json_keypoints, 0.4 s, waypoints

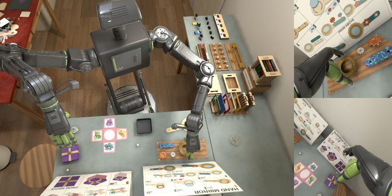R 411 -338 1221, -1 1 -100, 100 -5 -1, 96, tips 15 -12 123, 21 106 124, 4 106 125, -13 107 122, -28 104 102. L 616 157 837, 0 1 -100, -95 32 0, 93, tips 15 7 124, 24 -101 126, 6 -101 126, -10 -40 66, -22 -40 59. Base. Camera 711 -146 1940, -40 17 -90, 38 92 1
{"right": {"points": [411.7, -338.9, 1340.8, 352.7, -335.0, 1221.4, 468.6, -341.3, 1220.3], "thumb": [15.0, -12.0, 123.1], "index": [21.1, 105.6, 124.2], "middle": [4.0, 106.3, 125.3], "ring": [-12.5, 106.7, 121.6], "little": [-28.1, 104.4, 102.2]}, "left": {"points": [616.3, 156.6, 956.8, 562.5, 175.4, 837.0, 669.7, 139.2, 836.7], "thumb": [15.2, 7.2, 124.2], "index": [24.0, -101.0, 125.6], "middle": [5.9, -101.1, 125.7], "ring": [-9.7, -40.0, 65.8], "little": [-21.5, -39.5, 59.4]}, "base": [0.0, 0.0, 0.000]}

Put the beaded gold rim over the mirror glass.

{"right": {"points": [411.7, -338.5, 1340.9, 352.7, -334.8, 1221.5, 468.5, -341.1, 1220.4]}, "left": {"points": [616.0, 155.4, 945.6, 562.1, 174.4, 825.8, 669.6, 138.0, 825.5], "thumb": [15.3, 7.8, 124.3], "index": [23.9, -101.5, 125.8], "middle": [5.9, -101.3, 125.7], "ring": [-9.7, -39.9, 65.8], "little": [-21.4, -39.5, 59.5]}, "base": [0.0, -0.1, 0.000]}
